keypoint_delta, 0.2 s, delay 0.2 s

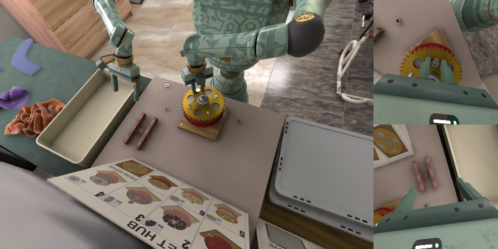R -296 568 476, -22 90 -38, -86 0 50, 99. L -7 608 505, 0 100 0, 95 0 32, 25. Base. Camera 755, -8 87 49, 100 9 0

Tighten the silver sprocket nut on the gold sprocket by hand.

R500500500 L500499499471500530529500473 B500500500
